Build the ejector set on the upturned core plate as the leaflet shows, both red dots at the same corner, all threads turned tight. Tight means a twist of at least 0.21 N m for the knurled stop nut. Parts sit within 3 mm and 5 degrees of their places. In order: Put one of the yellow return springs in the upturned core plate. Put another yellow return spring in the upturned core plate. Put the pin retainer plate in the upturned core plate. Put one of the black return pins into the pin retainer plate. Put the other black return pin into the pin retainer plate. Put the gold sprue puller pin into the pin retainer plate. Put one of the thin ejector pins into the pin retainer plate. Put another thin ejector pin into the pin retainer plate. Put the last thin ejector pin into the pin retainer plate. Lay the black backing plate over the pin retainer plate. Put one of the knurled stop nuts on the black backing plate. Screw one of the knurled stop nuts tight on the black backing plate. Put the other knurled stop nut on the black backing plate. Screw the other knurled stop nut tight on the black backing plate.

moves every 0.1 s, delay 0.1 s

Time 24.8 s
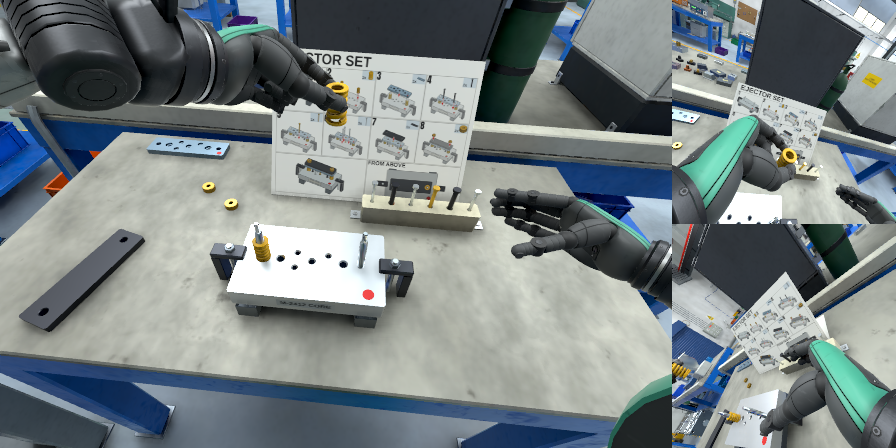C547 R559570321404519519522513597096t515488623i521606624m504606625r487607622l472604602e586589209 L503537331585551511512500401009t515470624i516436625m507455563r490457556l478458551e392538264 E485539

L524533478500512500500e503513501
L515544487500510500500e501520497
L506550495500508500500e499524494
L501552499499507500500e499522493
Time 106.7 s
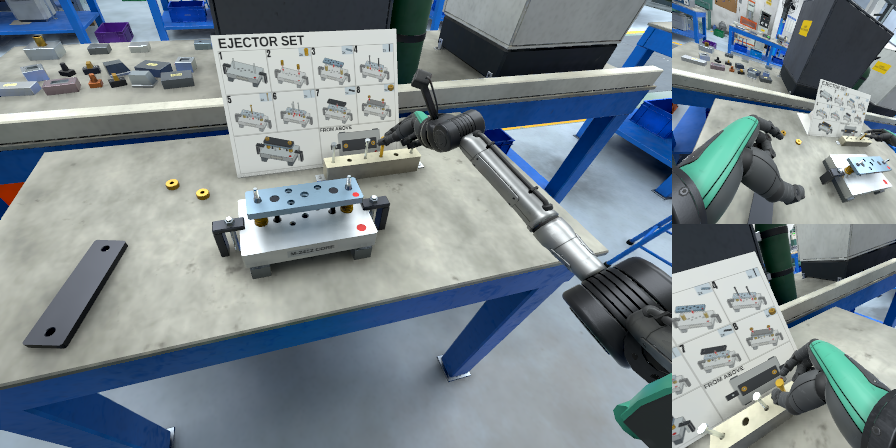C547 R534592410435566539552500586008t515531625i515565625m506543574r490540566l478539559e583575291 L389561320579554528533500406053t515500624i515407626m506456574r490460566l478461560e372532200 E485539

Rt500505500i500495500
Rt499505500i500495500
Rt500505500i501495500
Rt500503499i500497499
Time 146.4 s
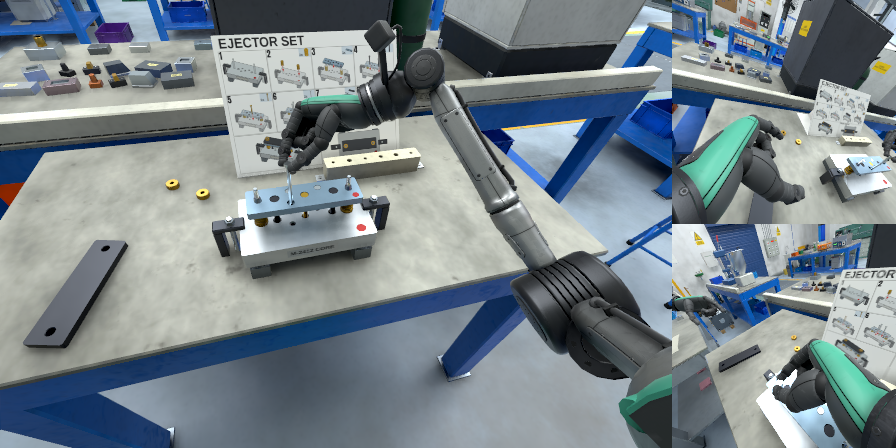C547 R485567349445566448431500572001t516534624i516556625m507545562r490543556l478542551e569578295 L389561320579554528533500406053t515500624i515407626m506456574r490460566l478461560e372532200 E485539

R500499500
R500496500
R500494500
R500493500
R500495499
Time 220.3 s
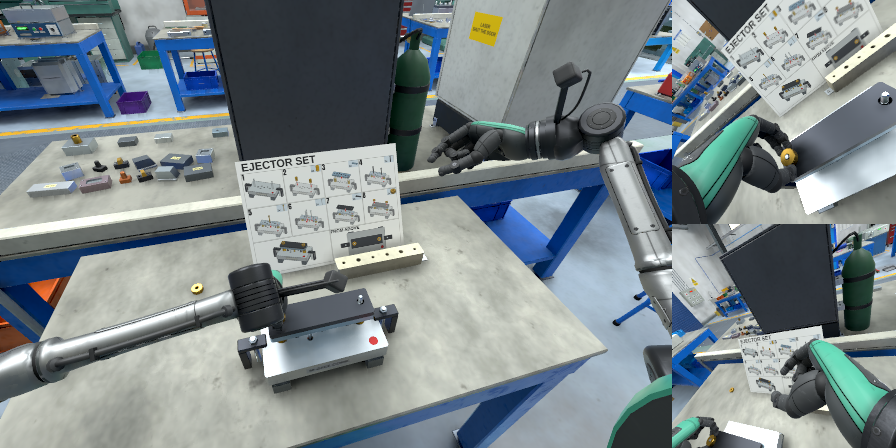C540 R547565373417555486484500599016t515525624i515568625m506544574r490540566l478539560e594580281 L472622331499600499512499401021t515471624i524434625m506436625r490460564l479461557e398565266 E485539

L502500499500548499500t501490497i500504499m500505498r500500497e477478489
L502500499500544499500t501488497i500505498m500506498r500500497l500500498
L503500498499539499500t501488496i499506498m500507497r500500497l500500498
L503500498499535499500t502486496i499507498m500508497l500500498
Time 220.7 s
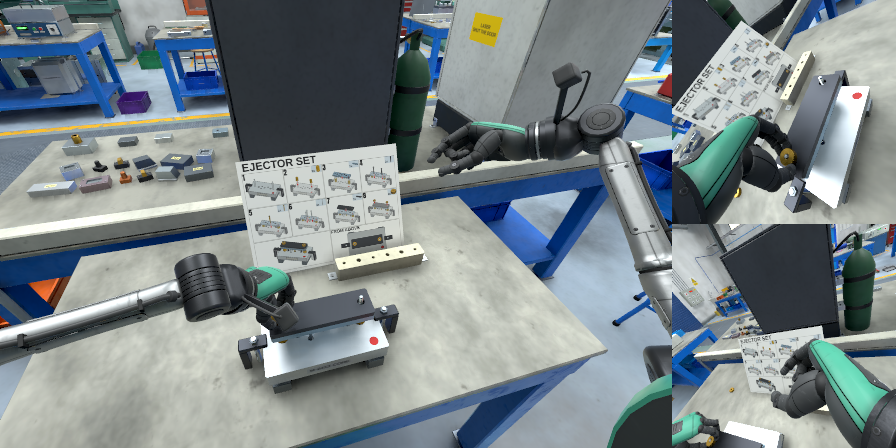C540 R547565373417555486484500599016t515525624i515568625m506544574r490540566l478539560e595580281 L472622331499600500447499415020t515470624i524434625m506436625r490460560l479460555e391556263 E485539

L503499498500533499500t503485496r500499497l500499498
L503499497500532499500l500499498
L503499497499532499500
L503499496499534499500r499499499l500499499
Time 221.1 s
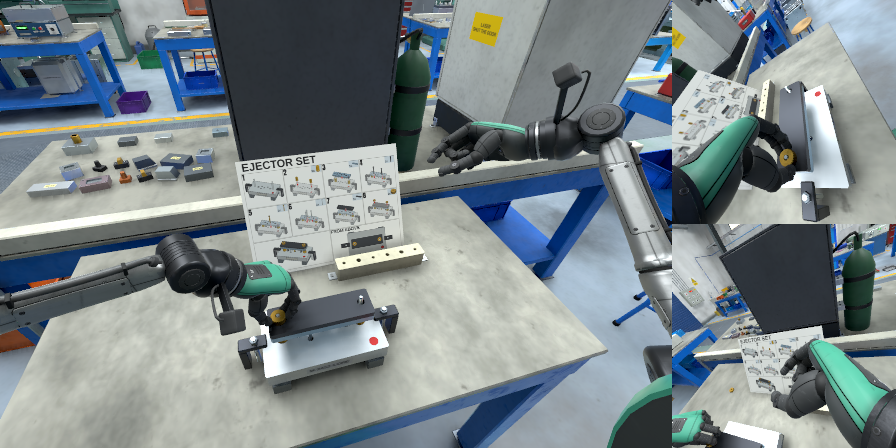C540 R547565373417555486484500599016t515525624i515568625m506544574r490540566l478539560e595580281 L472622331499600500414499450020t514470624i524435625m506436625r490459557l479459552e392553265 E485539

L503499496499538499500
L503499496499543500500
L503499495499548500500t504484495i499505499r500498499
L502499495499552500500e537501527
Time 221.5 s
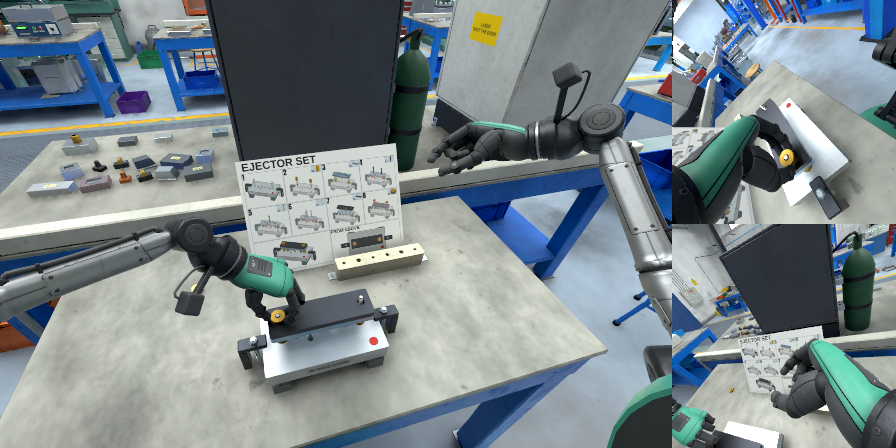C540 R547565373417555486484500599016t515525624i515568625m506544574r490540566l478539560e595580280 L472622331499600501400499506020t514471624i524435625m506436625r490458556l478459551e401557272 E485539

L502499495499555500500e545497530
L501499494499556500500e549495528
L500499494499556501500e551494524
L500499495499556501500e552492520
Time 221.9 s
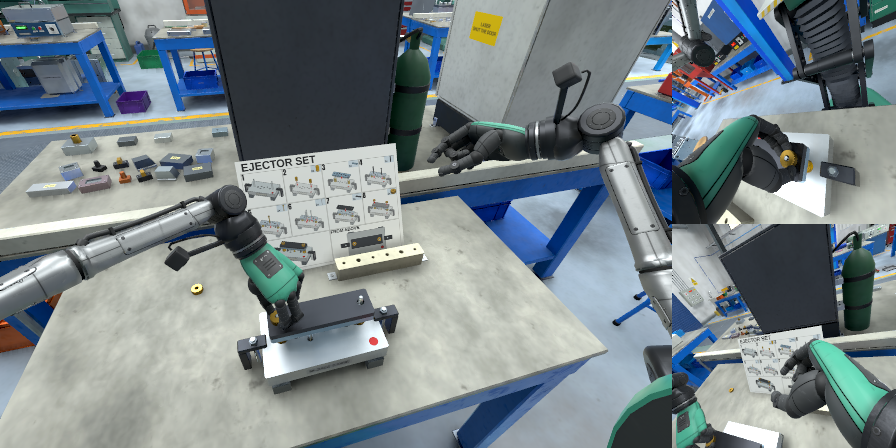C540 R547565373417555486484500599016t515525624i515568625m506544574r490540566l478539560e595580280 L472622331501600501435500576020t514472624i523436625m506438624r490457556l478459551e420555283 E485539

L499498495498556502500e549492514
L498498495499552502500e538493510
L498498495499533502500i500503499m500504498e520496504
Le507498502
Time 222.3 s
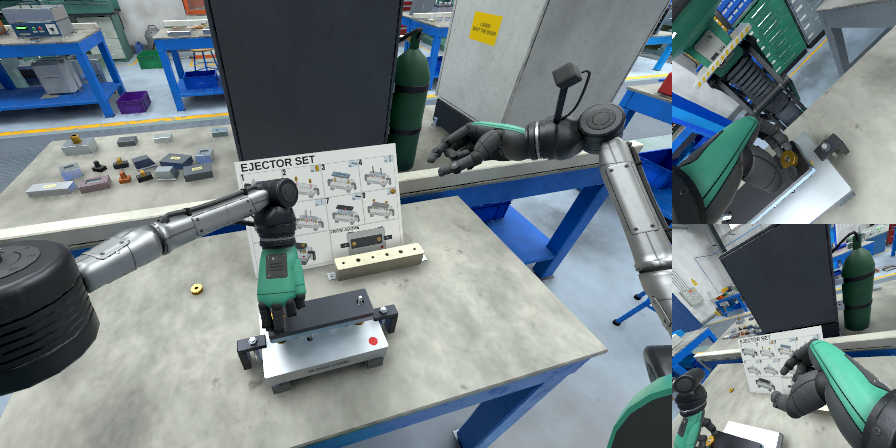C540 R547565373417555486484500599016t515525624i515568625m506544574r490540566l478539560e594580280 L472622330501600501505499600020t516473624i523437625m506439624r490457556l478459551e435552287 E485539

hold
Lm500503499
Lt501486496i499502499
L498499496499498501500t500495499i500501500m500501500
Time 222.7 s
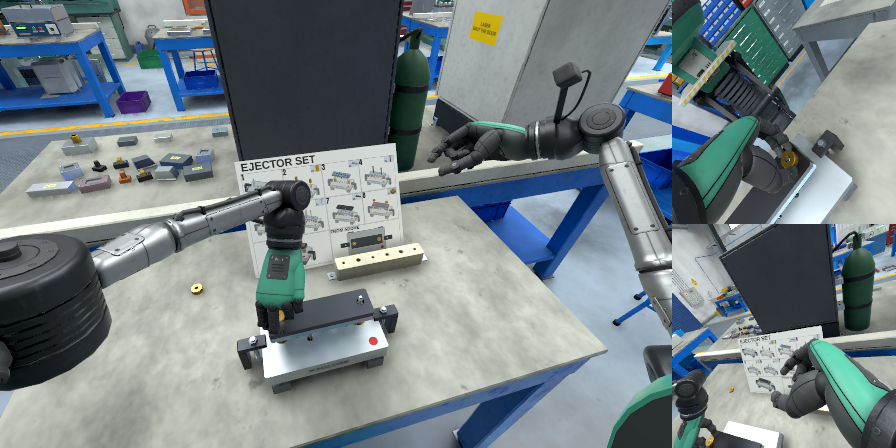C540 R547565373417555486484500599016t515525624i515568625m506544574r490540566l478539560e594580280 L472622330501600501509499600020t516473624i524437624m506439624r490457556l478459551e436552287 E485539

L498499496499496501500t500501500i500499500m500499500
L498499496499490501500t500501500i500498500m500498500
L498499497499482501500t501500500i500497500m500497500
L499500498500467501500t501500499i500497500m500497500
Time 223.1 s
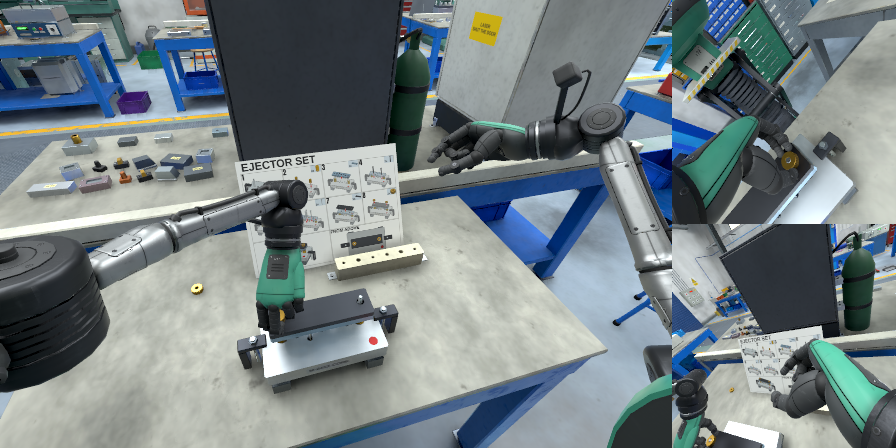C540 R547565373417555486484500599016t515525624i515568625m506544574r490540566l478539560e594580281 L472621330501600500498500600026t515478625i523435624m506437624r490457556l478459551e434553287 E485539

L500500499500453501500t501502499i500494500m500493500r500501501l500501501e463507490
L499500499499447501500i500495501m500493501r500500503l500501504
L499500499499446501500t500501500m500494501r500501504l500501503
L499500499500445500500t499500501i500498501r500503505l501501506e448506475
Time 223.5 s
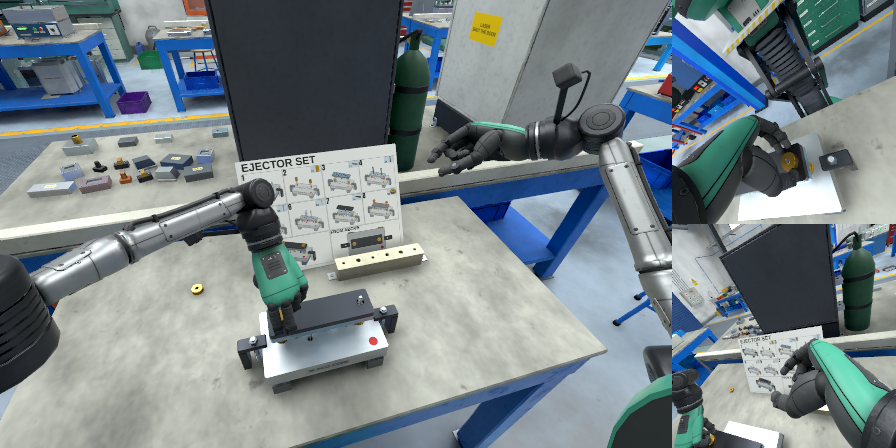C540 R547565373417555486484500599016t515525624i515568625m506544574r490540566l478539560e594580281 L473622330500600500436500577035t516480624i523429625m506430625r490457558l478460554e416556281 E485539

L500499499500445500500t499499500r500502506
L500499499500448500500l501501504
L500500499500450500500t500499500r500500502e464497474
L500500499500454500500r500500502
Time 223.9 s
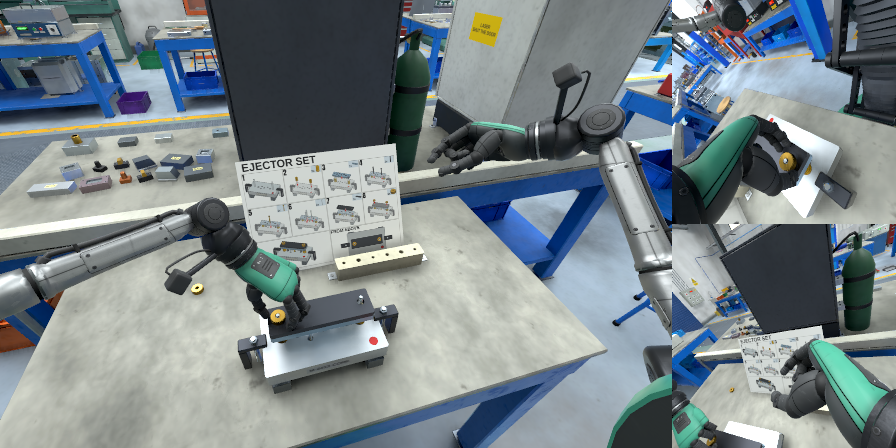C540 R547565373417555486484500599016t515525624i515568625m506544574r490540566l478539560e595580281 L473622331499600500400499509036t515479624i523428626m506428625r490460564l479461559e398556270 E485539

L500500500500458499500
L500500500500462499500
L499500500500465500500
L499500500500467501500
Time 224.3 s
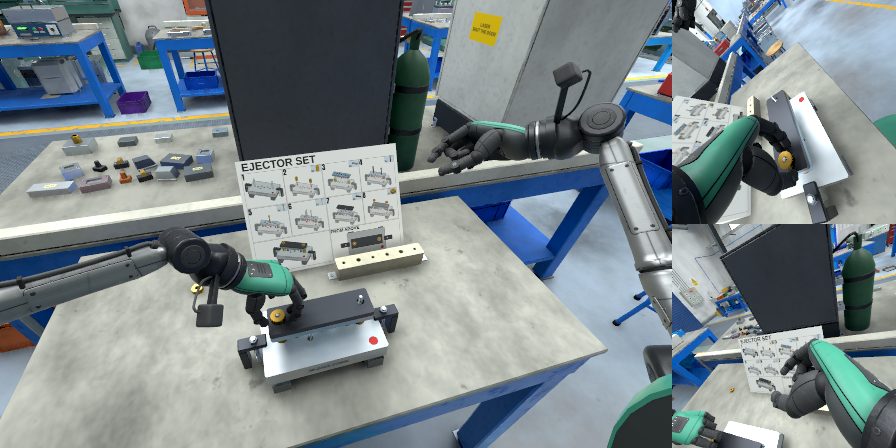C540 R547565373417555486484500599016t515525624i515568625m506544574r490540566l478539560e595580281 L472621331500600499413500451035t515479625i523428626m506428625r490460566l479461559e391553265 E485539

L500500500500466501500
L500500500501463500500
L499499501501460500500
L499499501500455501500e513517506
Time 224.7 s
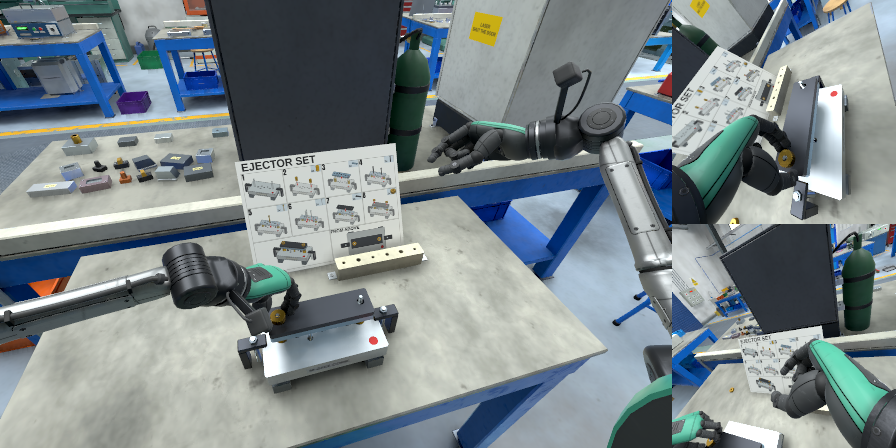C540 R547565373417555486484500599016t515525624i515568625m506544574r490540566l478539560e594580281 L472621331500600499450499414035t515479625i523428626m506428625r490460566l479461559e391557263 E485539

L499500501500451501500
L499500501501448501500
L499500500501450501500e533520518
L500499499500468501500
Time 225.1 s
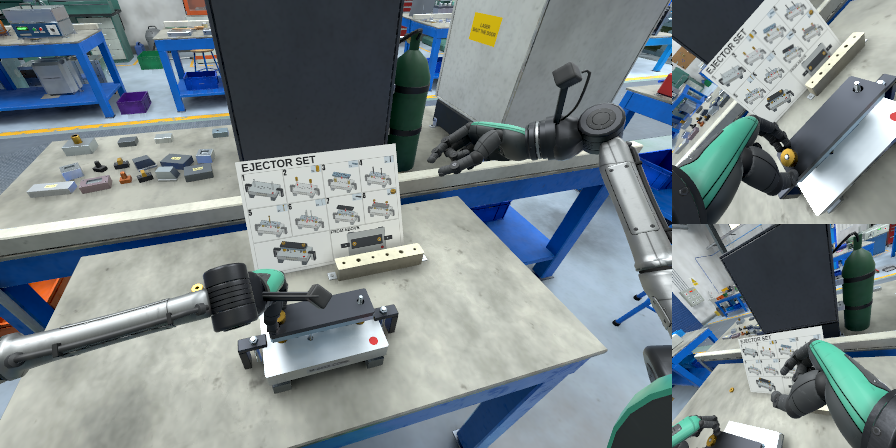C540 R547565373417555486484500599016t515525624i515568625m506544574r490540566l478539560e594580281 L472621331501600500520500402035t515479625i523428626m506428625r490460566l479461559e401565269 E485539

L500500499499488502500
hold
hold
L500500500500500500500
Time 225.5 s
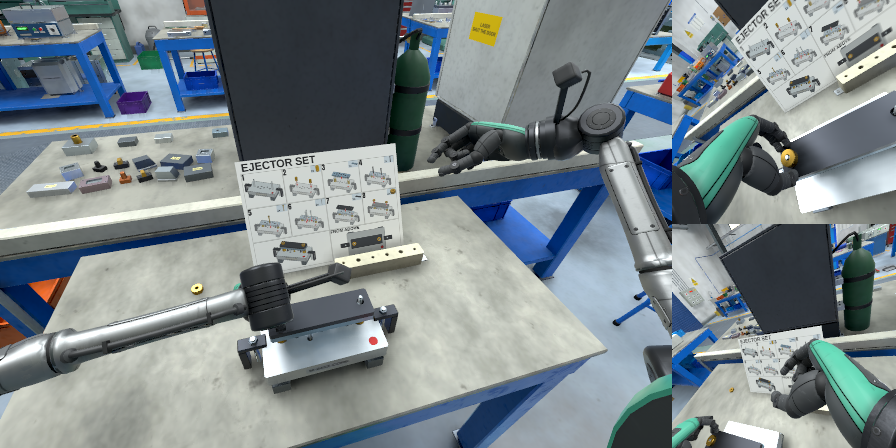C540 R547565373417555486484500599016t515525624i515568625m506544574r490540566l478539560e594580281 L472621331500600500538500408035t515479625i523428626m506428625r490460566l479461559e404566270 E485539

L500499500
L500499500500501500500t500495500i500506500m501505500
L500500499500502500500
L499500499500502500500t500495500i500506500m500505500
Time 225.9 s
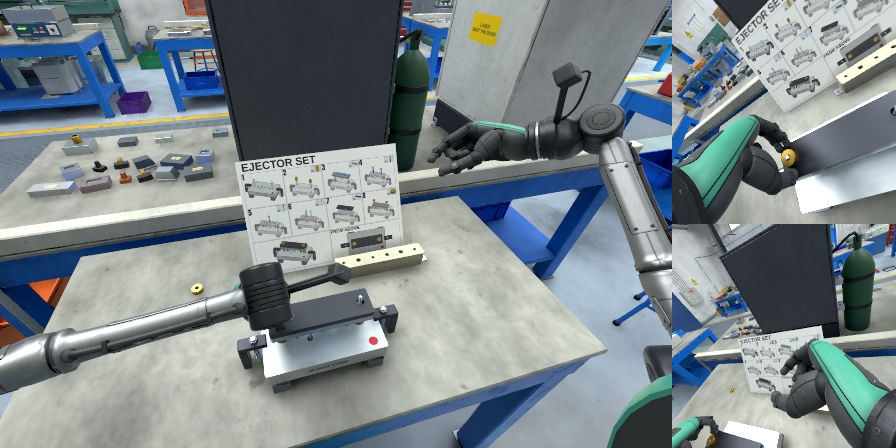C540 R547565373417555486484500599016t515525624i515568625m506544574r490540566l478539560e594580281 L472621331500600500537500407028t515475625i523433626m507432625r490460566l479461559e404566270 E485539

L499500500t500495500i500506500m500505500
Lt500495500i500501500m500505500
Lt500500499m500505500
L500500500500501500500t500498499i500504499m500501500
